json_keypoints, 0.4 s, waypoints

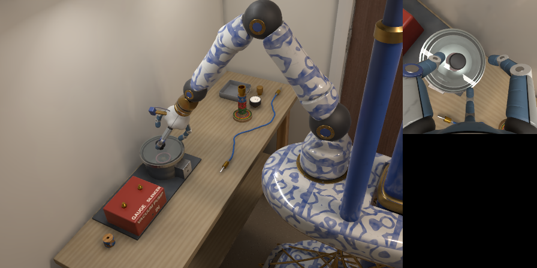R 593 75 140, 52 9 -85, 17 -98 0, 93, tips 0 -59 146, 41 23 147, -49 29 146. Base. Camera -144 919 1066, 44 -63 -64, -86 -51 -9
{"arm": {"points": [529.9, 64.5, 241.5, 583.1, 130.9, 139.8, 602.6, 20.0, 140.0], "thumb": [0.0, -58.7, 146.4], "index": [40.7, 23.2, 146.8], "middle": [-49.4, 29.1, 145.6]}, "base": [0.0, 0.0, 0.000]}

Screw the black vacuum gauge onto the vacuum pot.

{"arm": {"points": [498.6, -9.8, 289.4, 549.9, 46.5, 183.1, 582.6, -51.0, 198.0], "thumb": [0.0, -51.8, 146.4], "index": [40.6, 23.0, 146.4], "middle": [-42.7, 24.1, 146.7]}, "base": [0.0, 0.1, 0.000]}
